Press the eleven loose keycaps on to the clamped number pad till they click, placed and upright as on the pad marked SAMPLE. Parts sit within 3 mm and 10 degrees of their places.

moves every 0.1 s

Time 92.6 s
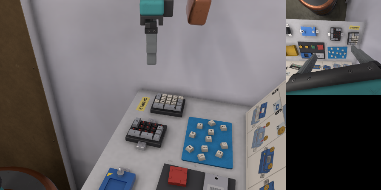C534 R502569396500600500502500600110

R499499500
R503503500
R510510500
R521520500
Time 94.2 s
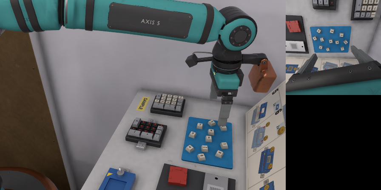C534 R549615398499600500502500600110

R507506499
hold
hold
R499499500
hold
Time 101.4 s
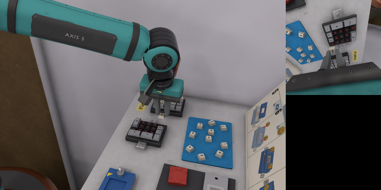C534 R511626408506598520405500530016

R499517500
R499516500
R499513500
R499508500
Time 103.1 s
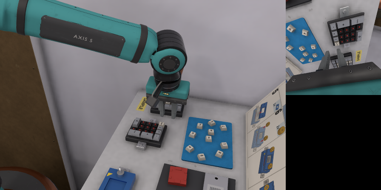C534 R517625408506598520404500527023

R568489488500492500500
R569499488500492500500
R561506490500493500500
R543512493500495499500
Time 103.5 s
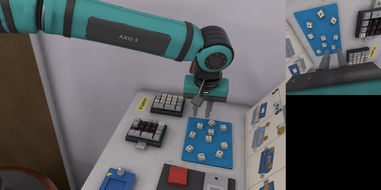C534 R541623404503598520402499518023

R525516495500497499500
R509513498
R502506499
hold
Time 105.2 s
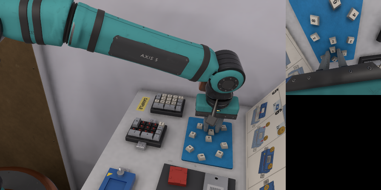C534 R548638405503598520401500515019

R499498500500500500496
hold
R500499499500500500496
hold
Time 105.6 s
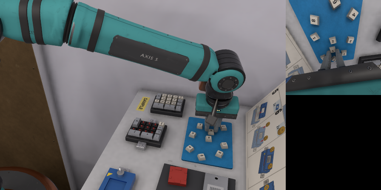C534 R548638405503598520401500515015

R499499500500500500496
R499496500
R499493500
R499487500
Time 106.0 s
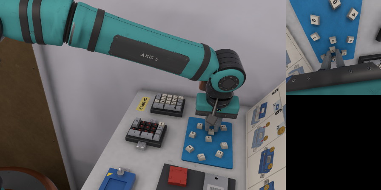C534 R548637405503598520401500515015

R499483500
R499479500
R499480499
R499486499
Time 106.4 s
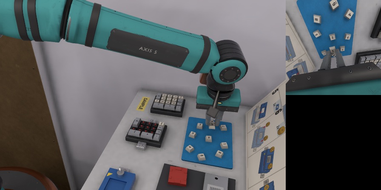C534 R548631405503598520401500515016

hold
hold
hold
R495492500500504500500
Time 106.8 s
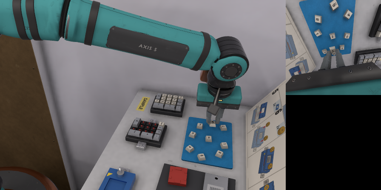C534 R548629405503598520401500515015

R490486500500510500500
R482482500500518500500
R476483500500525499500
R470487500500532499500
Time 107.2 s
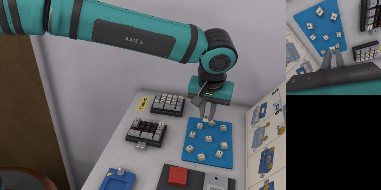C534 R542624405508598519407500538015

R466490500500536499500
R464493500500538500500
R463495500500538500500
R463497500500538500500
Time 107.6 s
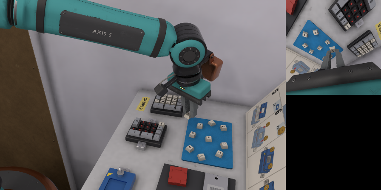C534 R529622405516598513435500576015

R463498499500538500500
R463499499500538500500
R463500499500538500500
R463501499500538500500
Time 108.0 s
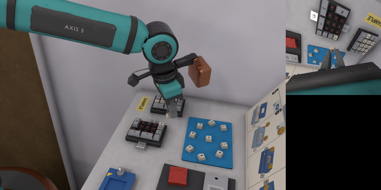C534 R516622405520598505477500597015

R463501499500538500500
R465504499500535500500
R469507499500531500500
R477512499500522500500
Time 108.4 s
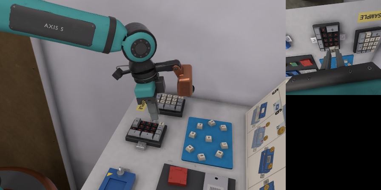C534 R505624404521598496519500598015

R485514499500515500500
R492512499
hold
R498500500500501500500
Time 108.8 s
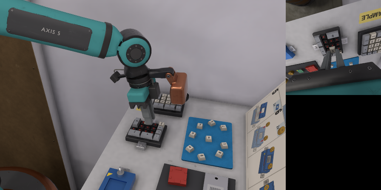C534 R502628404520598494528500596015

hold
hold
R499506500
R500512500
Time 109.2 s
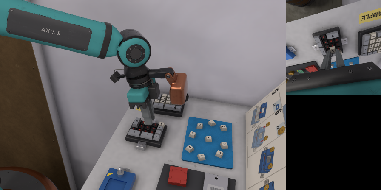C534 R502629404520598494529500596015

R500513500
R500508500
R499504500
R498503500
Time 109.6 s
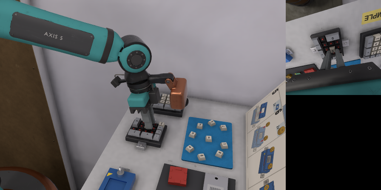C534 R502633404520598494529500596015

R499503500
R499503500
hold
R499501500
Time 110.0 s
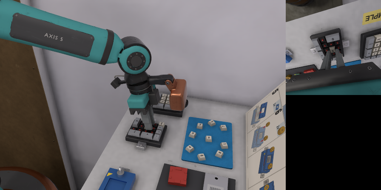C534 R502633404520598494529500596015

hold
hold
R499500500500500500514
R500497500500500500508
R501488498500498500500
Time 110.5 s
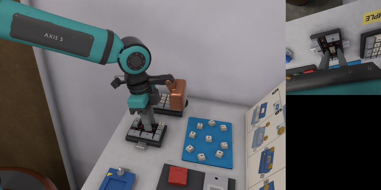C534 R502634404520598494529500596029

R504477496500495499496
R512470489499486498500
R522470482499476496500
R531478476499468494500
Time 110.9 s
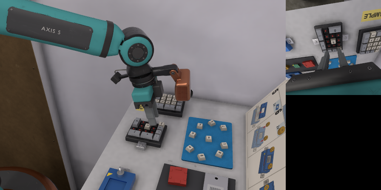C534 R506625401523597497514500599025

R535487473500463493500
R536495472501461493500
R536498472502460493500
R533503474503463493500
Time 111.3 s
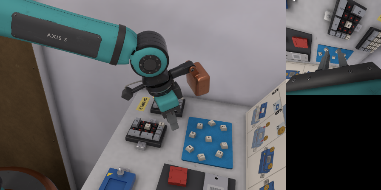C534 R519622392529595511467499594025

R529507478503468493497
R520513484502477495500
R512516490501485497500
R505513496
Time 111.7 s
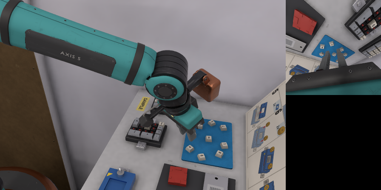C534 R528626385529593523439500579022

hold
hold
R499499500
hold
hold
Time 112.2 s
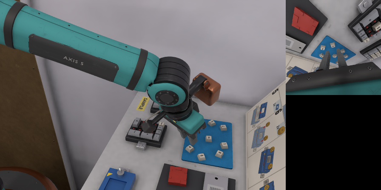C534 R528628385529593524437500578022

hold
R503506503
R506514506
R507521507500499500500
R505521505
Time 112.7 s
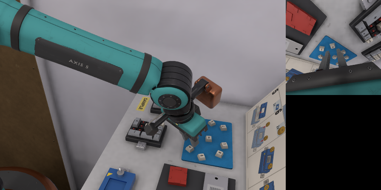C534 R530633387529593524437500578022

R502515502
R500510501
hold
hold
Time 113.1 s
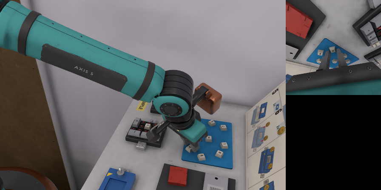C534 R531637387529593524437500577022

hold
R500499500500500500496
hold
R500499500500500500496
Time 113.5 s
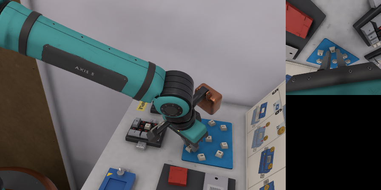C534 R531637387529593524437500577016

hold
R499498500500500500496
hold
R499497500500500500496
R499495500
R499491500
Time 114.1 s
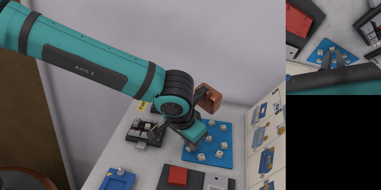C534 R531637387529593524437500577015

R499485500
R499481500
R499479500
R499483500
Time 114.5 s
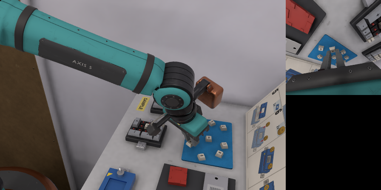C534 R531631387529593524437500577015

R499489500
hold
hold
hold
R498493502500505499500
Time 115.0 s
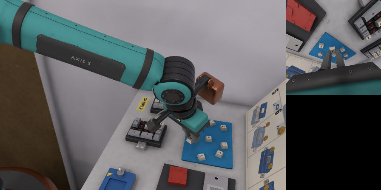C534 R531629387529593524437500577015

R496487503500511499500
R492484506500520500500
R490486507500527500500
R488489509500533500500
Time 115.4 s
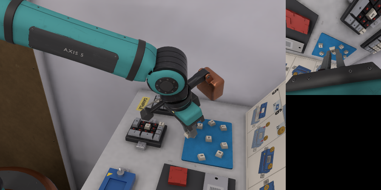C534 R529625389533593518454499589015

R487490509499537499500
R485492510499539500500
R485494510500540500500
R484496510500540500500
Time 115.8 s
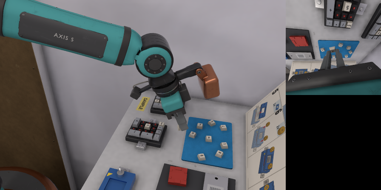C534 R524622392537593500500500600015

R484497509500540500500
R483497510499540500500
R483498510500540500500
R482499510500540500500
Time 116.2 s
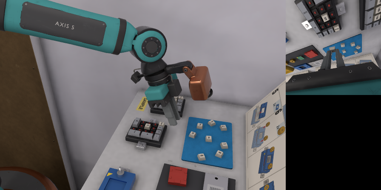C534 R519622396533593482547500588015

R482499510500540500500
R482499510500540500500
R481499511500540501500
R481500512500540501500
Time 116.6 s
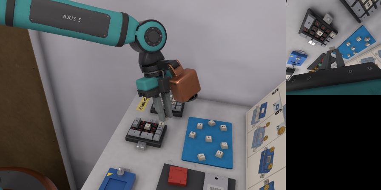C534 R512621399521593469584499555015

R480501512500540501500
R481502513500540501500
R481503513500540501500
R482506512500537501500
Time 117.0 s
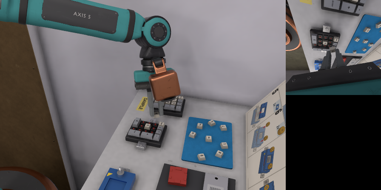C534 R505622404504593463600499508015

R484508511500532501500
R487511508501524501500
R491514506501517501500
R495511503
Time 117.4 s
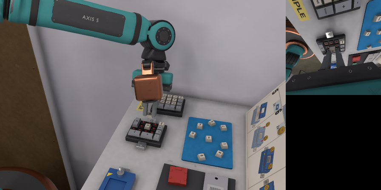C534 R501626407491593463597500475015

R498505501500504500500
hold
hold
hold
R499505499
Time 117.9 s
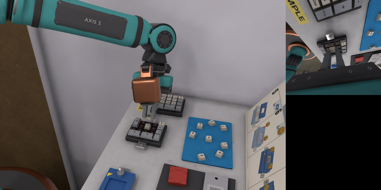C534 R501628407489593464596500471015

R499511499
R499512499
R499509499
R499505499
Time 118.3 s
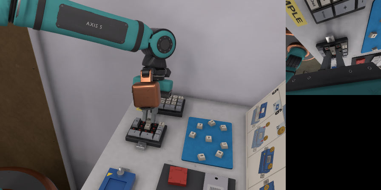C534 R500632407489593464596500471015

R499504499
R500503499
R499503499
hold
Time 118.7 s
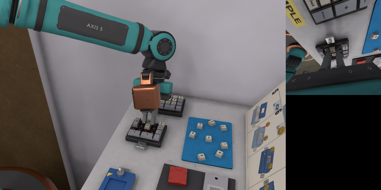C534 R500633407489593464596500471015

hold
R499500499501500500515
R500497499501500500508
R501489499
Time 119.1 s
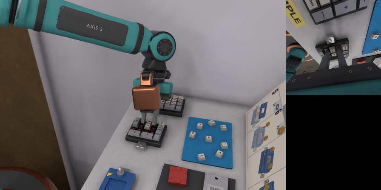C534 R501633407489593464596500471023

R506479498500499500500
R518472495500498500500
R533471491500496500500
R549477488500495500500
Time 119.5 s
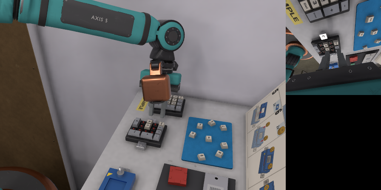C534 R509624405491593464597500475023

R559485485500494500500
R565494483499493500500
R567499483499493500500
R561504484499493499500
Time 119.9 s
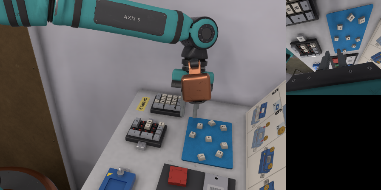C534 R532622400493593463598501482023

R553509487500494499500
R536514490
R521516494500498499500
R508512497
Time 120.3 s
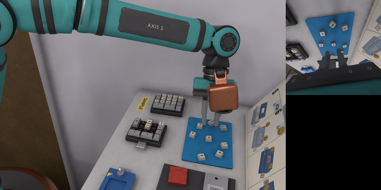C534 R545627398495593463599501487023

R502505499
hold
hold
R498507495
R498515491
